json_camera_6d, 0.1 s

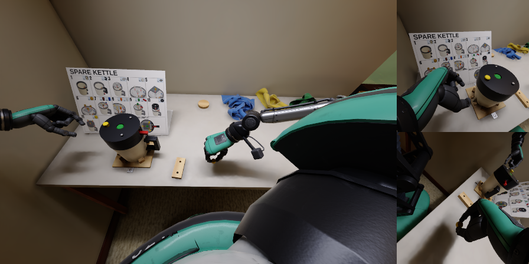R 59 111 554, -3 63 78, -98 12 -13, 6, tips 15 31 124, 16 59 126, 7 44 65, -10 41 57, -22 41 52. L -420 -14 478, 62 52 59, -6 78 -63, 20, tips 15 -22 125, 15 -71 125, 6 -43 74, -10 -40 66, -21 -39 60. Base. Head -32 48. Camera 566, 3 -63 -78
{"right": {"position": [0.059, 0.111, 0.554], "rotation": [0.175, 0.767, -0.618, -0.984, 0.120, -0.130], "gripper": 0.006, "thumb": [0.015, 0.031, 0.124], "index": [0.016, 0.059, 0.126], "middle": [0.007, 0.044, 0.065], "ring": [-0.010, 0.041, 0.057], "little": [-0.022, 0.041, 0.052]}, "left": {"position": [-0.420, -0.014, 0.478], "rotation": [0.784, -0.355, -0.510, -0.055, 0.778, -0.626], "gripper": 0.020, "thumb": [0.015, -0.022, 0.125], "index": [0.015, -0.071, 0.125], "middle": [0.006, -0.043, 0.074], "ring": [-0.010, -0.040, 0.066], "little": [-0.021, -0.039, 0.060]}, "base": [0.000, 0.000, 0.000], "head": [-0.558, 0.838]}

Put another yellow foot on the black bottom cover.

{"right": {"position": [0.027, 0.076, 0.528], "rotation": [0.175, 0.765, -0.619, -0.984, 0.120, -0.131], "gripper": 0.000, "thumb": [0.016, 0.040, 0.122], "index": [0.017, 0.049, 0.123], "middle": [0.007, 0.044, 0.064], "ring": [-0.010, 0.041, 0.057], "little": [-0.021, 0.041, 0.052]}, "left": {"position": [-0.421, -0.014, 0.478], "rotation": [0.784, -0.355, -0.510, -0.055, 0.778, -0.626], "gripper": 0.020, "thumb": [0.015, -0.023, 0.125], "index": [0.015, -0.071, 0.125], "middle": [0.006, -0.044, 0.074], "ring": [-0.010, -0.040, 0.065], "little": [-0.022, -0.039, 0.060]}, "base": [0.000, 0.000, 0.000], "head": [-0.558, 0.838]}
